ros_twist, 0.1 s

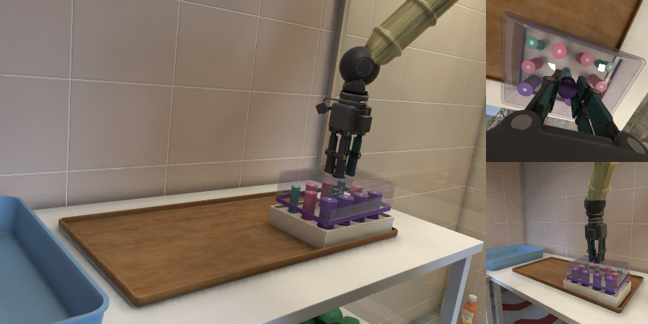R 628 -306 163, 5 -4 -100, -13 -99 3, 27. Camera 96 612 372, 66 -72 -21, -72 -69 11

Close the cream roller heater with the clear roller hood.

twist: {linear: {x: -0.003, y: 0.001, z: -0.023}, angular: {x: 0.00, y: 0.00, z: 0.00}}
gripper: {position: 0.017}
